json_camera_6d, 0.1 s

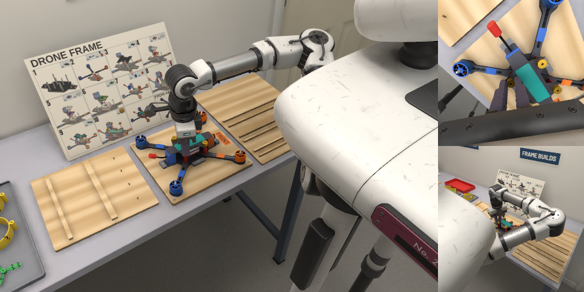R -93 8 1025, -2 72 70, -19 -69 70, 15. Base. Camera 800, 2 -71 -70
{"arm": {"position": [-0.093, 0.008, 1.025], "rotation": [-0.981, 0.120, -0.155, -0.195, -0.689, 0.698], "gripper": 0.015}, "base": [0.000, 0.000, 0.000]}

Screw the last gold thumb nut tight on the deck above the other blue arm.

{"arm": {"position": [-0.093, 0.008, 1.025], "rotation": [-0.938, -0.259, 0.232, 0.346, -0.650, 0.677], "gripper": 0.008}, "base": [0.000, 0.000, 0.000]}
